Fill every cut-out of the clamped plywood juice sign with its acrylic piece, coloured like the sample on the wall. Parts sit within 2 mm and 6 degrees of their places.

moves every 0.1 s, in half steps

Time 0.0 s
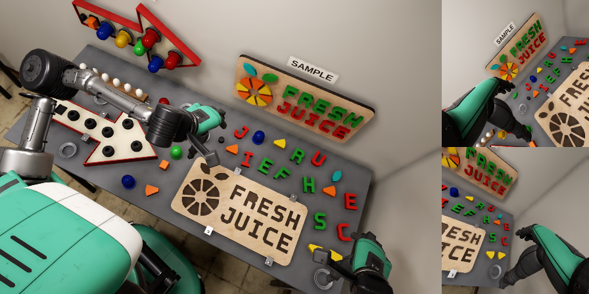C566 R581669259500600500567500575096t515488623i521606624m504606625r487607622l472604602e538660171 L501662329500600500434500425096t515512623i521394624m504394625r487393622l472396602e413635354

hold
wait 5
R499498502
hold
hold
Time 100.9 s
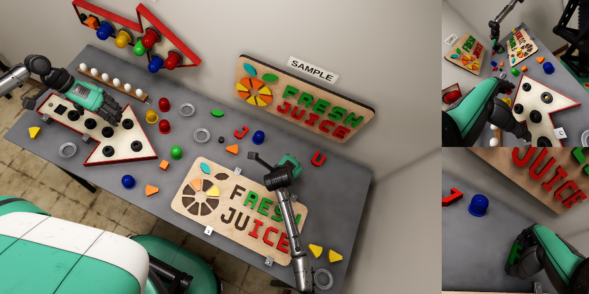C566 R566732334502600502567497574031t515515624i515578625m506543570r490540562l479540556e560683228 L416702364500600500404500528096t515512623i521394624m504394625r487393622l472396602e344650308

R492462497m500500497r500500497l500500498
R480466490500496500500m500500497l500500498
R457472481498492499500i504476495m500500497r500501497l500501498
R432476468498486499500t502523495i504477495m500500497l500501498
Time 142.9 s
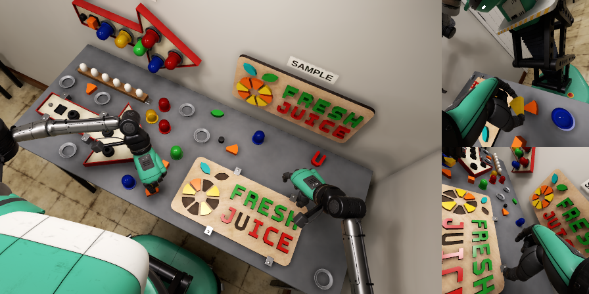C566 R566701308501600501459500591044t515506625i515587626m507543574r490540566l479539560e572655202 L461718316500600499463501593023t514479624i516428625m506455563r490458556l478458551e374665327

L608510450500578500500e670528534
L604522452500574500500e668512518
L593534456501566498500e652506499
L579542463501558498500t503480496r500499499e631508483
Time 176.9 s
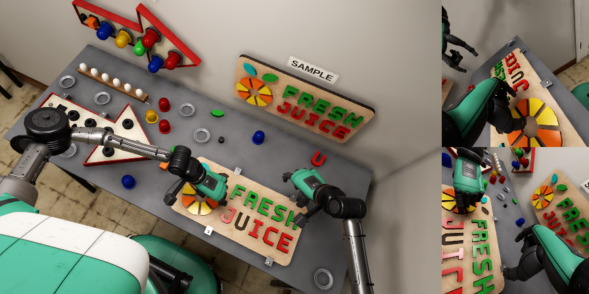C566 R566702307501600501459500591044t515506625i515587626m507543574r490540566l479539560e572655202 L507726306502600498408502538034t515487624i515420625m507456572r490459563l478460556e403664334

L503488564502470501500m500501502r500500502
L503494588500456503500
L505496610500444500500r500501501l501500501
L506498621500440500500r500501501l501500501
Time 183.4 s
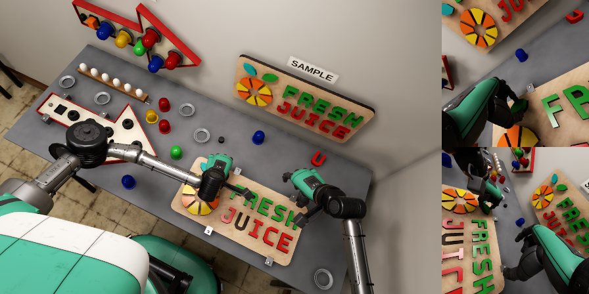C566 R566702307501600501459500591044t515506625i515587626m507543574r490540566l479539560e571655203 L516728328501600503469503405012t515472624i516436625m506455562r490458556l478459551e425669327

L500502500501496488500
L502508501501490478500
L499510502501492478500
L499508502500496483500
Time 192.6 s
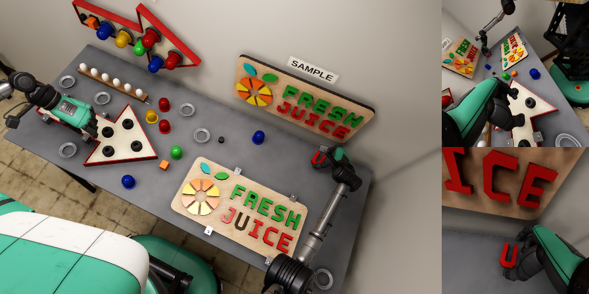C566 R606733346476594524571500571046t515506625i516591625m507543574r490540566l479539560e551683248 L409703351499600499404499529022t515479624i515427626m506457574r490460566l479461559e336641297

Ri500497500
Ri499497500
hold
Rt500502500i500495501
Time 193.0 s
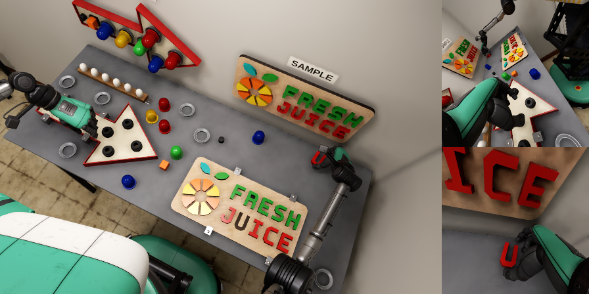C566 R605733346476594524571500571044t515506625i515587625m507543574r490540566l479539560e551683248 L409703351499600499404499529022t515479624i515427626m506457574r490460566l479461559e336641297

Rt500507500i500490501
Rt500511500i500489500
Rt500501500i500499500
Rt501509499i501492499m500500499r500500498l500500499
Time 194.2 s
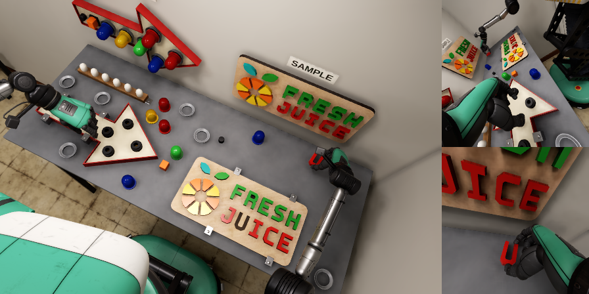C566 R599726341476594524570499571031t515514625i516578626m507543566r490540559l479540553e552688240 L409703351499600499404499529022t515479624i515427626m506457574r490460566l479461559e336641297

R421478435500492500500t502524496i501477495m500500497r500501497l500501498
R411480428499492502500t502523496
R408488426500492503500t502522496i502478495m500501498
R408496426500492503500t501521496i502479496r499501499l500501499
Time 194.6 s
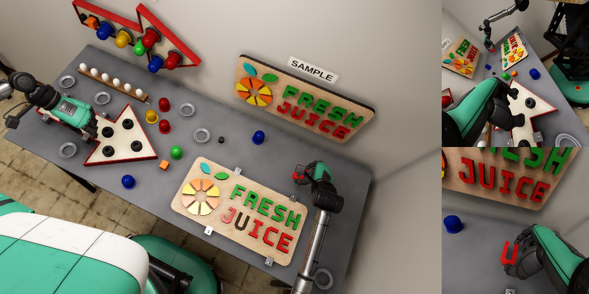C566 R581723326476594524567498575032t516514625i515578625m507544564r490541557l479541552e549696220 L409703351499600499404499529022t515479624i515427626m506457574r490460566l479461559e336641297

R408500426500492503500t501520496i502480496m500501499
R405500426499492502500i502481496m500501499r500502499
R405502426499492502500t501520497
R408506426499492502500
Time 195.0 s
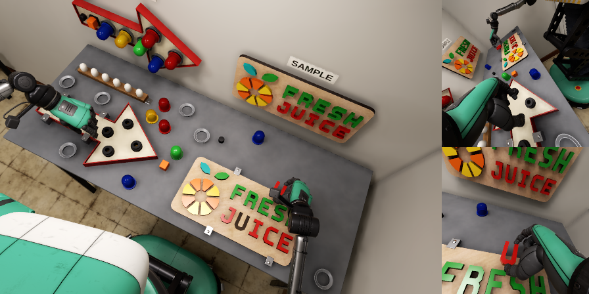C566 R562723311475594523563498578032t516514624i515578625m507545563r490543556l478542551e544699201 L409703351499600499404499529022t515479624i515427626m506457574r490460566l479461559e336641297

R408512426500492503500t501522496i502479496
R410514427500492503500
R415514433499492502500
R425512440499494502500
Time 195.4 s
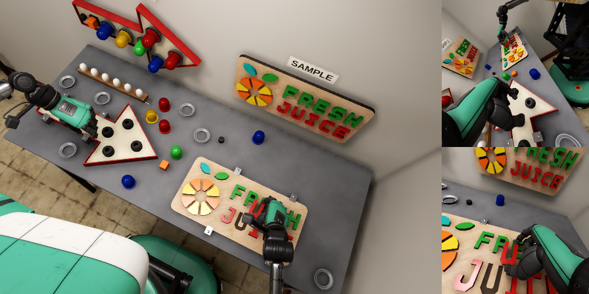C566 R543726296473594522559498581032t515514624i515577625m507545563r490543556l478542551e535698184 L409703351499600499404499529022t515479624i515427626m506457574r490460566l479461559e336641297

R441508452
R456504466500496500500
R474502478500496500500
R485500489
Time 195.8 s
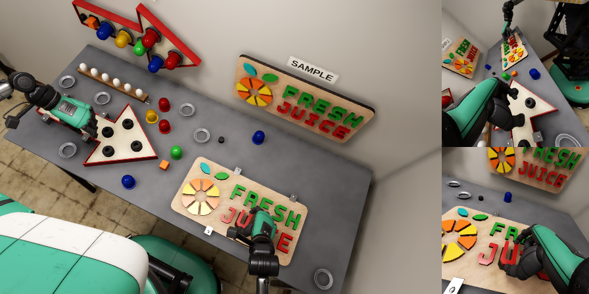C566 R535727290473594522557498582032t515514624i515577625m507545563r490543556l478542551e528696175 L409703351499600499404499529022t515479624i515427626m506457574r490460566l479461559e336641297

R495500496
R498500499
hold
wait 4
R500512500499496502500
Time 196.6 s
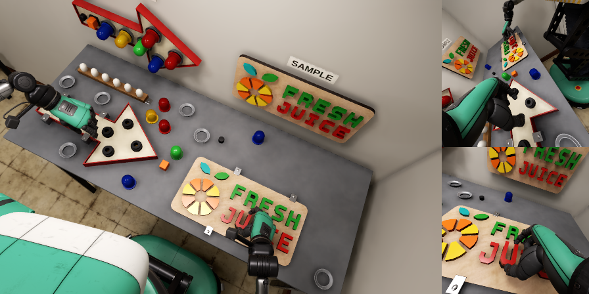C566 R535727290473594521557498582032t515514624i515577625m507545563r490543556l478542551e528696175 L409703351499600499404499529022t515479624i515427626m506457574r490460566l479461559e336641297

R500522497500494503500
R500520497
R501512498
R500508500
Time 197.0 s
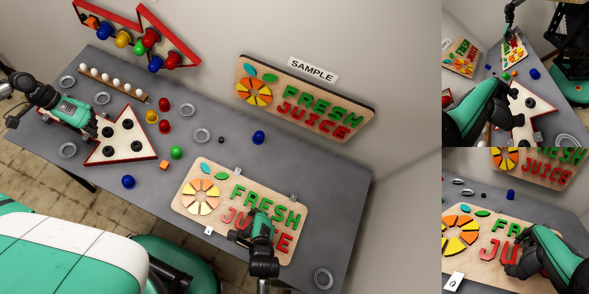C566 R535730289471593521555499583032t515514624i515577625m507545563r490543556l478542551e528695174 L409703351499600499404499529022t515479624i515427626m506457574r490460566l479461559e336641297

R500506500
R500504500
hold
hold
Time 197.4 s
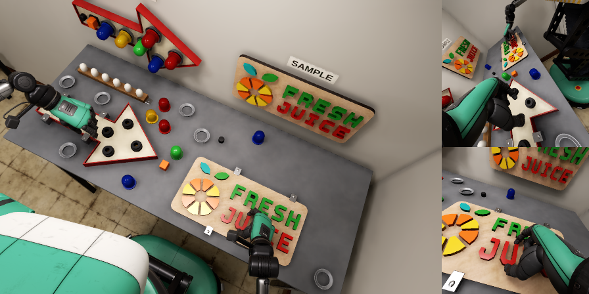C566 R535731289471593521555499583032t515514624i515577625m507545563r490543556l478542551e528695174 L409703351499600499404499529022t515479624i515427626m506457574r490460566l479461559e336641297

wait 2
R500498500498500499500t500511499i501489499
Rt499500500i500499500
Rt500499500i500501500
R500500500t500499500i500501500
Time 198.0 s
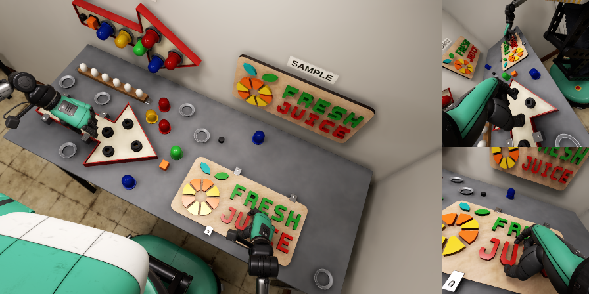C566 R535731289471594520555499583035t515512624i515579626m507545563r490543556l478542551e528696174 L409703351499600499404499529022t515479624i515427626m506457574r490460566l479461559e336641297

Rt500499500i500502500
Rt500498500i500502500
Rt500493500i500508500m500499504r500498504l500499503
R500498500t500495500i500507500m500498507
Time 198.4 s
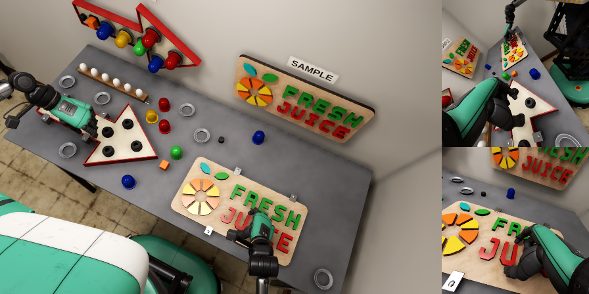C566 R535731289471594520555499583040t515509625i515583626m507545563r490542557l478541552e528696174 L409703351499600499404499529022t515479624i515427626m506457574r490460566l479461559e336641297

R500496500i500504500m500498507r500498507l501498506
R500490500m500500506
R500476500m500500505l500500503
R503464500501498498500r500500502l500500502
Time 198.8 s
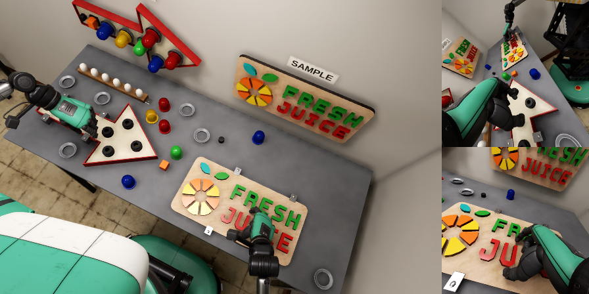C566 R535729289471594520555499583044t515506624i515587626m507543572r490540563l479539557e528695174 L409703351499600499404499529022t515479624i515427626m506457574r490460566l479461559e336641297

R513466499498492496500r500500502l500500502
R527474497495482494500
R552476496492468487500r500500501
R574472494491454481500
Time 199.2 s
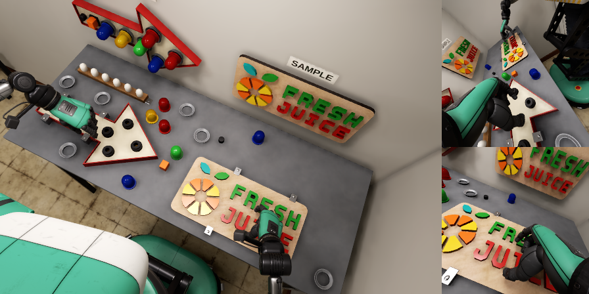C566 R541723288474596514544499590044t515506624i515587626m507543574r490540565l479539559e538690176 L409703351499600499404499529022t515479624i515427626m506457574r490460566l479461559e336641297

R592462492492442477500
R597456492494438474500
R593454491499440474500e556446521
R581460490499446477500 L500500500
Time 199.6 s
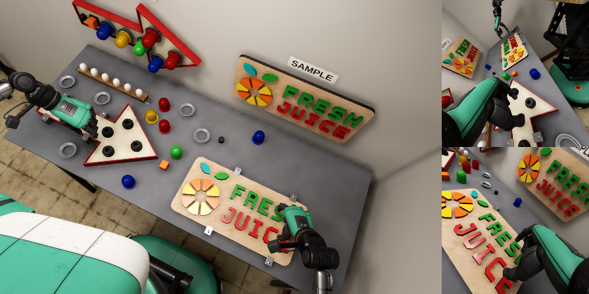C566 R561714286489599501502499600044t515506624i515587626m507543574r490540565l479539559e554676179 L409703351499600499404499529022t515479624i515427626m506457574r490460566l479461559e336641297

R563470491500456483500
R546478494501468486500
R530488497501480491500
R517494497501490496500
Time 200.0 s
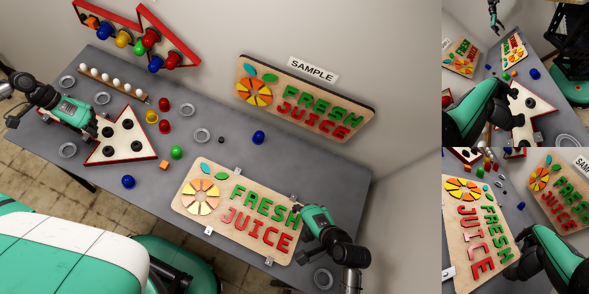C566 R572709284499600500477500597044t515506624i515587626m507543574r490540565l479539559e558672182 L409703351499600499404499529022t515479624i515427626m506457574r490460566l479461559e336641297

hold
hold
hold
hold
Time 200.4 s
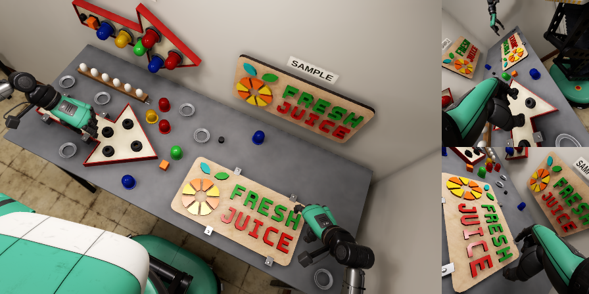C566 R573709284500600500476500597044t515506624i515587626m507543574r490540565l479539559e559672182 L409703351499600499404499529022t515479624i515427626m506457574r490460566l479461559e336641297

hold
hold
hold
hold
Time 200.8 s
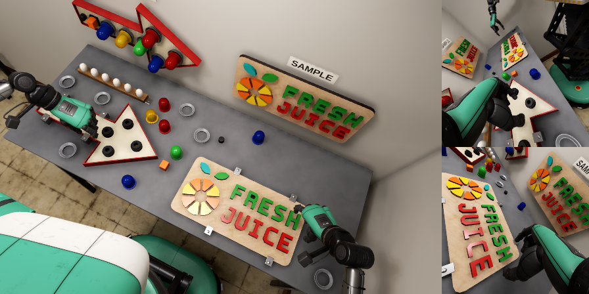C566 R572709284500600500476500597044t515506624i515587626m507543574r490540565l479539559e559672182 L409703351499600499404499529022t515479624i515427626m506457574r490460566l479461559e336641297

hold
hold
hold
hold
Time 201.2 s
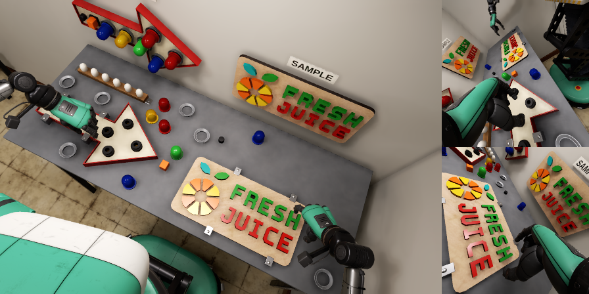C566 R572709284500600500476500597044t515506624i515587626m507543574r490540565l479539559e559672182 L409703351499600499404499529022t515479624i515427626m506457574r490460566l479461559e336641297

done
